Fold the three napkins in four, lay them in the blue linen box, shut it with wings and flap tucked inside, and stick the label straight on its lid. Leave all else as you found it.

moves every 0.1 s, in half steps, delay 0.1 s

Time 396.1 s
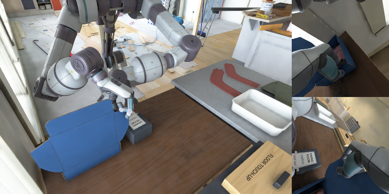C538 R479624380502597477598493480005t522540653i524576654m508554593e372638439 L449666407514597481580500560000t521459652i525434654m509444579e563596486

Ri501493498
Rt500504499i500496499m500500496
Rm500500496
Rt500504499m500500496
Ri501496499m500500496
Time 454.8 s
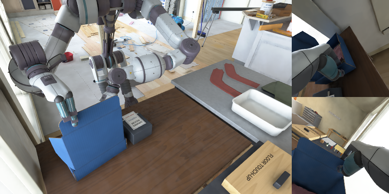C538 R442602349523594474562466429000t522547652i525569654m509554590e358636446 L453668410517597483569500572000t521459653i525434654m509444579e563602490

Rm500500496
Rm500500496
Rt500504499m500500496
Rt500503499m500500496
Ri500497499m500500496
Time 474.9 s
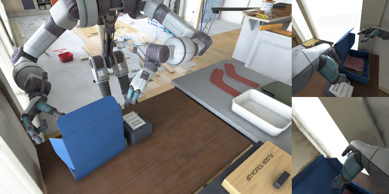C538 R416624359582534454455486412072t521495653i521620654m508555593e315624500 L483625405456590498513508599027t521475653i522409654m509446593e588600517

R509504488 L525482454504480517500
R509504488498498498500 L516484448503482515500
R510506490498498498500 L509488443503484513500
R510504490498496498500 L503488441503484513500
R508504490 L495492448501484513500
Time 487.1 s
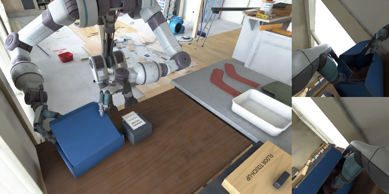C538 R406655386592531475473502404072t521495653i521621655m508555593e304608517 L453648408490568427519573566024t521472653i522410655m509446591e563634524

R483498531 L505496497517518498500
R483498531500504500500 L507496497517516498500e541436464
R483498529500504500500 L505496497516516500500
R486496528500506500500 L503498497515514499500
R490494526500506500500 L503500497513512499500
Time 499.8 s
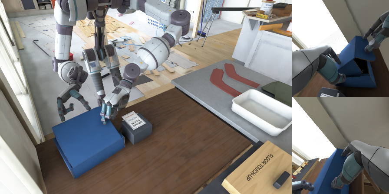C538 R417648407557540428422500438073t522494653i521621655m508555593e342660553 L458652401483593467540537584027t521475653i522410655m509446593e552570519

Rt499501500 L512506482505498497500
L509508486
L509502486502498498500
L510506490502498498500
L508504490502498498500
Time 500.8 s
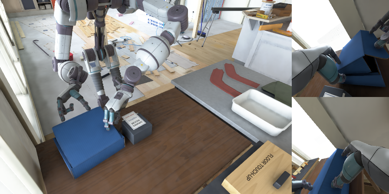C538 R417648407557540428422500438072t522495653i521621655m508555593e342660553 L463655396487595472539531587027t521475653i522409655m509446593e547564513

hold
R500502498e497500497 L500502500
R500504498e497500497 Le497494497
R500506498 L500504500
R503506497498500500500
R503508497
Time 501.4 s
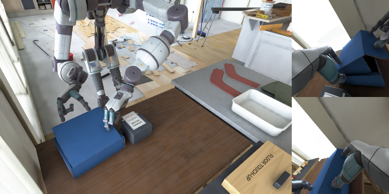C538 R417648407557540428422500438073t521495653i521621655m508555593e342660552 L463655396487595472539531587027t521475653i522409655m509446593e547563513

R505508495498500500500t499501500 L500502500
R505508495498500500500
R506508493498500498500 Li500501500
R506508493497500497500 L500502500
R506508491
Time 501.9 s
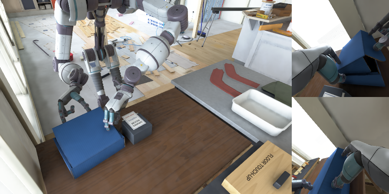C538 R418650406558538428422500437072t520495653i521621655m508555593e343661553 L463655396487595472539531587027t521475653i522409655m509446593e547564513

R506508491498502500500
R508506492498502500500t501501501 L500502500
R508506492e509504496
R508506492498500500500
R506504491t502501500
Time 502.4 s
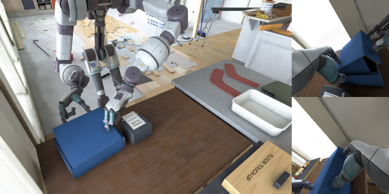C538 R419652404558536427422500437072t520495654i521621655m508555593e345661552 L463655396487595472538531587027t521475653i522408655m509446593e547564513

R506506491498502498500 Li500503499
R506504491
R508504494498502500500t502501500
R508502494t503501500
Li500504500
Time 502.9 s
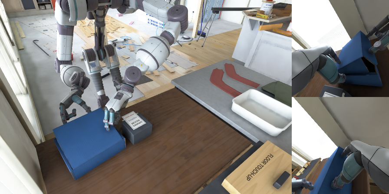C538 R420652402559535427422500437072t520495653i521621655m508555593e346662552 L463655396487595471538531587028t521475653i522408654m509446593e547564513

R503502495
Li500505500
Rt503502501
hold
Li500505499
Li501506499
R503498497
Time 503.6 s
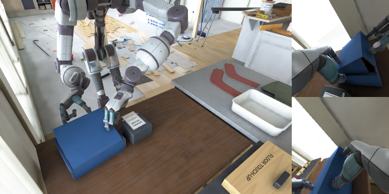C538 R421653402559535427422499437073t521494653i521621655m508555593e347662551 L463655396487595471538531587027t521475653i522408655m509446593e547564513

R503496497t503503500
R505494497 L500502500
R503494497
R503492497 L500500500i501506500
R503490497
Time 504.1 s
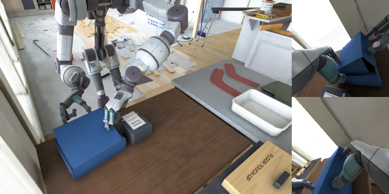C538 R421652402559535427422499437072t521495653i521621655m508555593e347662551 L463655396487595471538531587027t521475653i522409654m509446593e547564513

R503490497 L500500500
R503490497t503502501 L500500500
R503492497
R503494497e503502495 L500500498
R502496498e501502496
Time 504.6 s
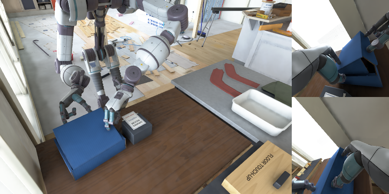C538 R421649402559535427422499437071t522496653i521621655m508555593e347662550 L463654395487595471538531587026t521475653i522411655m509446593e547563513

R502496498
Li500503499
Rt502500501 Li500502499
hold
Rt501500500 Li500501499
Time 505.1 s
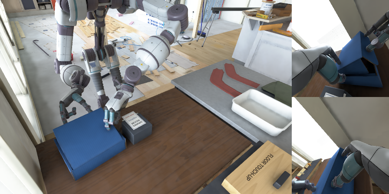C538 R421649402559535427422499437071t522496654i521621655m508555593e347662549 L463654395487595472538531587026t521475653i522411654m509446593e547563513

hold
Li500501500
Rt501500500 Li500501500
R500502502t500500499 L500502498i500500501
R497504503500502500500 L501504496
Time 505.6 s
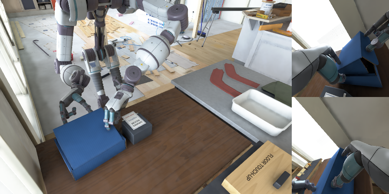C538 R421649402559535427422500437072t523496654i521621655m508555593e347662549 L463654395487595472538531587026t521475653i522411654m509446593e547563513

R496504507 L501504494
R496502507502504500500t499500500 L503504495
R494500509 L503502495
R494496509504502501500t498499501 L503500495i500500499
R492494508503500503500 L503500495
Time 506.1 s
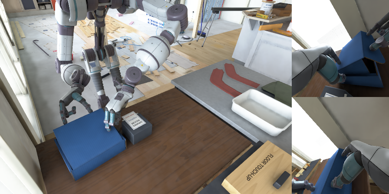C538 R420649404557536426421500439072t523495653i521621655m508555593e347662551 L464655394487595472538531587026t521475653i522410655m509446593e546562512

R492488508503500505500 L503500495i500499500
R492488508503500503500 L503500495
R494486509503500503500t500501500 L503500495
R494486507503500503500e486494491 L505500497
R495486505503500503500e486496491 L503500497
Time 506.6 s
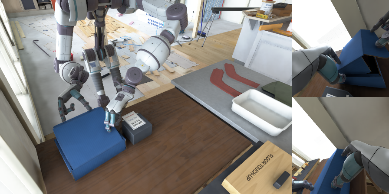C538 R418646406556539427421500439072t522495654i521621655m508555593e345662551 L464654393487595472539531587027t521475653i522409655m509446593e546562512

R495486503e490496490 L503500497
R497488503502500502500 L503500495
R498488502502500502500
R500488500503500503500 L503500495
R500490498 L503500495
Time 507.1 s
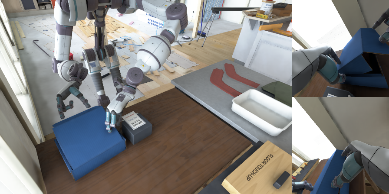C538 R417643407556542428421500439072t522495654i521621655m508555593e343661549 L465654392487595472538531587027t521475653i522409655m509446593e545561511

R502492498 L503500495
R500496498502500500500
R500498500
L502500500
hold
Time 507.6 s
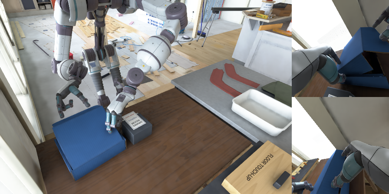C538 R417642407555544429421501439072t522495654i521621655m508555593e343661547 L466654391487595472539531587027t521475653i522409655m509446593e545560511

hold
R502502500
R502504498500500502500 L500502500
R502506498 L500504502
R502506498
R502506498498500500500
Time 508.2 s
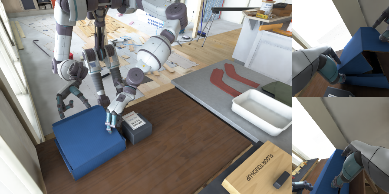C538 R418643406555544429421500439072t522495654i521621655m508555593e343661547 L466654391487595472538531587027t521475653i522409655m509446593e545561511

R500506498 Li500501500
R500508498 L498504500
R500508498498500498500
R503508497
R503508497
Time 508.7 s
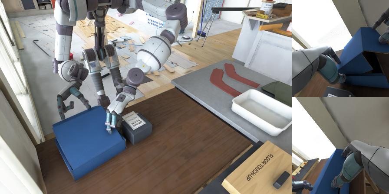C538 R418644406555542428421500439072t522495654i521621655m508555593e344661548 L466655391487595472538531587027t521475653i522409655m509446593e545561511

R503508497498500500500e497500497
R503508497e496498499
R503508497t499500499e502500502
R503506497498500500500e507502504 Li500502499
R503508497e505502505 Li500501500
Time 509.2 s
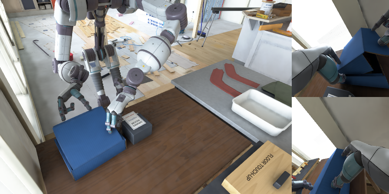C538 R419646405556541428421500439072t522495653i521621655m508555593e344661548 L466655391487595472538531587027t521475653i522409655m509446593e545561511

R503508497498500498500e505502503
R503506495e505502503
R503512497498500498500e507502506
R503508497e507502504 L500500500i500499500
R503508497498502500500t500501501e507502504
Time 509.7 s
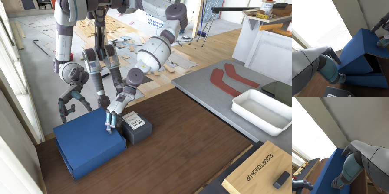C538 R419648404557539428421500438073t521495653i521621655m508555593e345662549 L466655391487595472539531587027t521475653i522410655m509446593e545561511

R503508495498502500500t500501501
R505508495496500499500
R505508495 L500502500i500501500
R503508495498500500500
R503506495t500501500 L500502500
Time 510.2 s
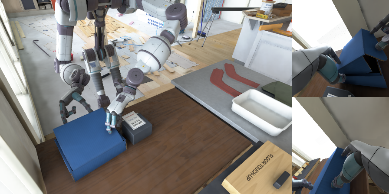C538 R420649404557538427421500438072t521495653i521621655m508555593e346662550 L466655391487595472539531587027t521475653i522409655m509446593e545561511

R503508495
R505506495498502500500
R506506493
R506506493 L500502500
R505508495498500498500
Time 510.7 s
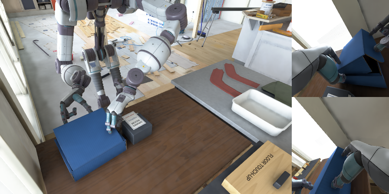C538 R421651402557537426421499439072t521495653i521621655m508555593e348662550 L466655391487595472538531587027t521475653i522408655m509446593e545562511

R503506495
R503506495 Li500502499
R506504493 L498502500
R505506495
R505504495498502500500 Li500502500
